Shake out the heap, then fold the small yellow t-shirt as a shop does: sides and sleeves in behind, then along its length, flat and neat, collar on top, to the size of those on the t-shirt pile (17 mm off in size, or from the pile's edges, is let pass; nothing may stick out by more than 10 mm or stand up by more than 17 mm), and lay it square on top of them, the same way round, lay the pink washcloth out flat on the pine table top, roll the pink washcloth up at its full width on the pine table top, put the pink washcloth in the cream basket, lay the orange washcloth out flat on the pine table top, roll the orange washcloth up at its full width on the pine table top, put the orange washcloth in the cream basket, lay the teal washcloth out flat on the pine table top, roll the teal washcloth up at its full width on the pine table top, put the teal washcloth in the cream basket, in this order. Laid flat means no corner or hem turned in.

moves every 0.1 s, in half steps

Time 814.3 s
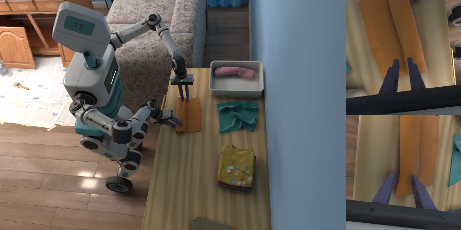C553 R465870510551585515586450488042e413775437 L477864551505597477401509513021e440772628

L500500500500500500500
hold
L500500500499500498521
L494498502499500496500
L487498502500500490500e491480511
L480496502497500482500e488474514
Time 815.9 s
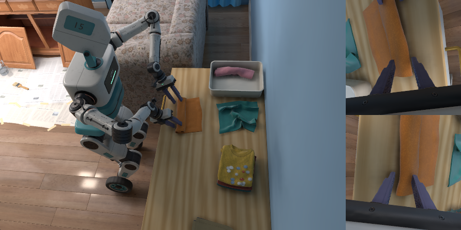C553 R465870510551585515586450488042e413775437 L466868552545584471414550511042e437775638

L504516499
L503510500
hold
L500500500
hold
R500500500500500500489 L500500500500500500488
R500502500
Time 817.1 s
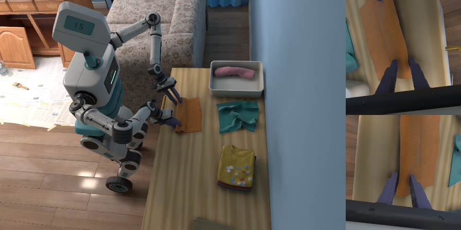C553 R465871510552584515586450489031e413776437 L467871552546584471414550512030e437777637

R498500501500500500500
hold
R500500500
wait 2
R500502500500500500488 L500502500500500500490
hold
R499504498 L500504500498498501500
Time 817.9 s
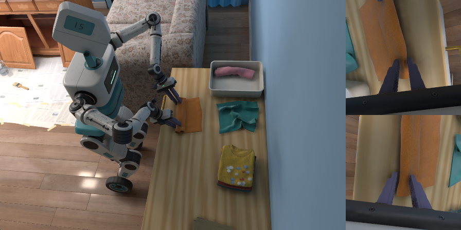C553 R464871510551584515586450489021e413776437 L466871552546584471414550512021e437777637

R500504497503500500500 L500504500498498501497
hold
R500500500500500500500
hold
R500500500
hold
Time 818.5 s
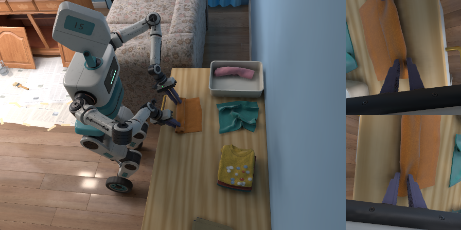C553 R464872510551584516586450489019e413777436 L466871552545584471414550511018e437778637

L500502500501500502504
hold
hold
R500502500500500500495 L500500500500500500495
L500502500500500497495
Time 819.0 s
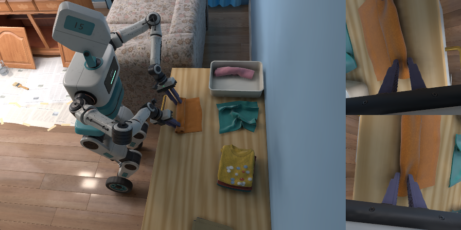C553 R464872510551584516586450489019e413777436 L467872552545585471414550511022e437777637

R500502500500500500495
R500502500 L500502500500502500495
R500502500498500501495 L500502500500502500495
R500502500 L502502499500500500495
R500502500501500502496
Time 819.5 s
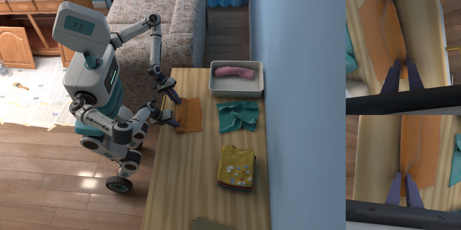C553 R465872510551584516586450489011e413777437 L467872552546584471414551512011e438778637

hold
L498502501500500500497
hold
R500502500500500500497 L500502500501500502496
hold
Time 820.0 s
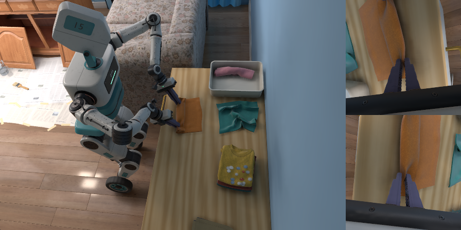C553 R465872510552584516586450488010e413777436 L467872552546584471414550512009e438778637

R498504501500500500497 L500502500500500500497
hold
hold
R500502500
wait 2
R494500502499500506500 L497504502502500506500
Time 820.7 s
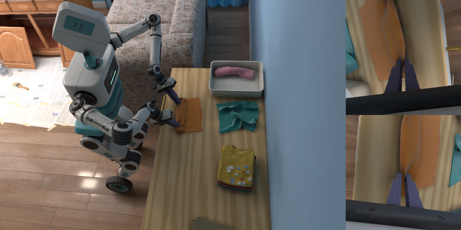C553 R464872510551584516586450488010e413777436 L466872552546584471415551512008e438778637

R488498504500500510500 L492502503503500510500
R482498503501500512500 L488500504502498513500e497494510
R480496502502500516500 L485496503502500516500e494498509
R475492503502500523500e496468505 L485494503502500523500
R475490503503500528500e496466505 L485492503504500529500
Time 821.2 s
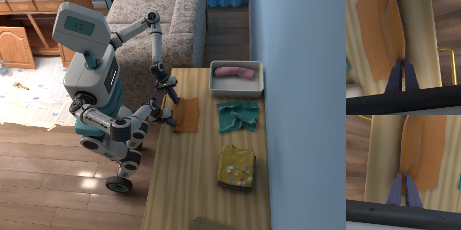C553 R459870511538591517593464488009e412772437 L463870553532591473408536512007e437775638

R484490502505500531500e499474508 L490492503504500534500
R494492499506500535500 L496492501504500537500
R502492499506500535497 L502492499503500535500
R504492499508500536500 L504494499501500536500
R504494499508500536500 L504496499501500536500
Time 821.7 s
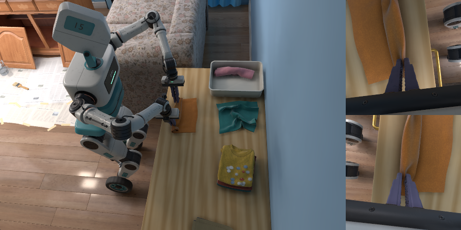C553 R458868511507597523599496486008e413771439 L463868553501597476401504513007e438773635

R506496501508500536500 L504496499501500536497
R506498501508500536500 L504496499501498536500
R506496498507500534500 L506496501501498536500
R506496498507500534500 L506498501501500536500
R507498500507500534500 L507498500501500536504
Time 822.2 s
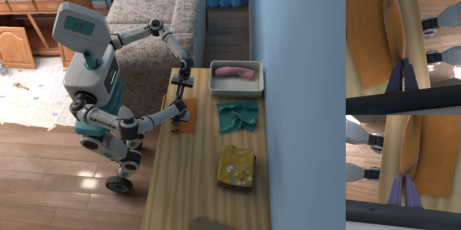C553 R460867511478593530595527487008e419780445 L465867553471593476404474513005e442782627

R507498500507500534500 L507500500504500537500
R509498499506502533500 L507500500504500534500
R513498498504502529497 L512498499504498529500
R519498499503500522500 L517500500502498523500
R523500498 L522502499501500509500
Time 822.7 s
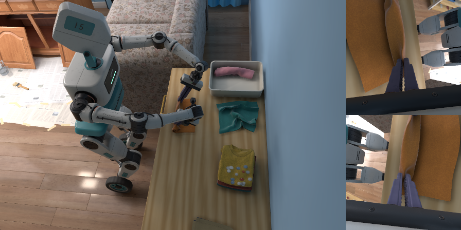C553 R464866511452580536583554489007e427792461 L468866552445580478417446511005e446792610

R528502497498500497500 L525504497502502496500
R529504496495500489500 L529504499502502489500
R529504496492498486500 L532506500502500486500
R532506497493498483500 L533506498503500480500
R533508498494498477500 L530508498503502476500
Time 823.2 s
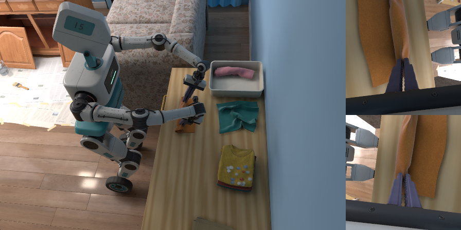C553 R472867510462587531589544488007e428792467 L476867552455587480411456512005e446791605

R529510496492498471500 L529510499501502470500
R525510497491500467500e487458455 L524510500500502466500e496462550
R520508498492500469500e486458456 L520510500498500467500e494462546
R515508497495500472500 L514510500498500470500
R512508496495500476500 L510510500498500477500
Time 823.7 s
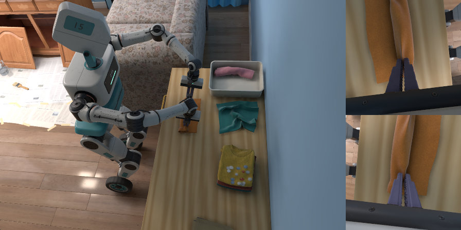C553 R477869510487596525598517487006e425783457 L481869551481596479402483513005e445783616

R508506497496500483500 L508508501498500484500
R504504499499500491500
L504506502500500497500
hold
L501504502502500499500
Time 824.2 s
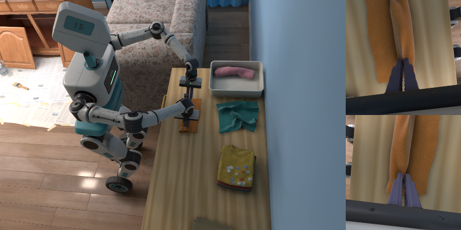C553 R478870510492597524598511486006e424780454 L482870551486597479402489513005e444781619

hold
R502504499500498500517
R506502498498498497500
R510502497498500494500
R512502496499500491500
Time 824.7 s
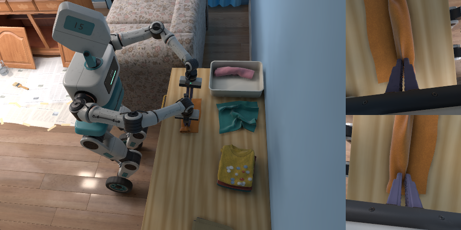C553 R479870509495597523599508487019e424780454 L482870551486597479401489513005e444781619

R512500496
R506498498499500496500
R503500500
hold
hold
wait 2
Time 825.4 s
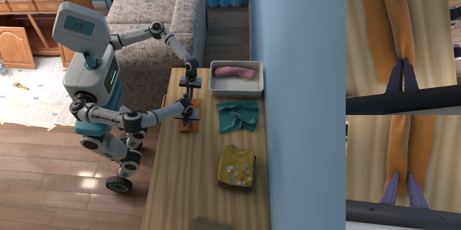C553 R480869509498597523599505487023e423779453 L482870551486597479401489513005e444781619

R500486500500500493500
R501472502498500487500
R502466499497500482500
R500470500498500484500
R501482502500500490500
